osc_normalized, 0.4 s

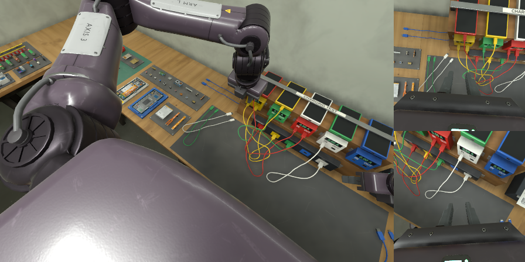R 508 -234 1023, 28 19 -94, 56 -83 0, 28. L 545 173 1073, 37 0 -93, 0 -100 1, 28. Base. Camera 110 45 1526, 40 33 -86, 63 -78 0

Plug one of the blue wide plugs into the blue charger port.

[0.001, 0.002, 0.000, 0.000, 0.000, 0.000, 0.49, 0.001, 0.003, -0.001, 0.000, 0.000, 0.000, 0.49, -0.058, -0.525, 0.000]
